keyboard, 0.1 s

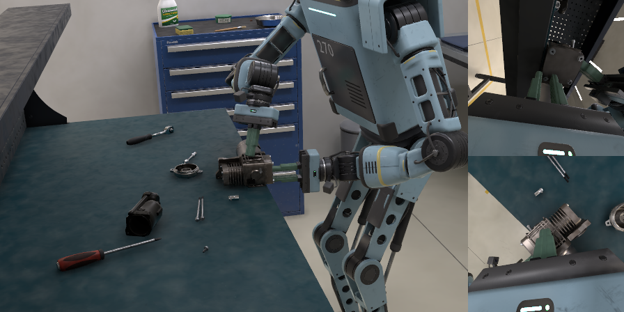R 12 607 1688, -21 90 -39, -90 -2 43, 0. L 76 685 1720, -100 0 -8, 0 -100 0, 18. Base. Camera 697, -2 34 94, 100 5 0

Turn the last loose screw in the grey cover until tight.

L> i12 j1
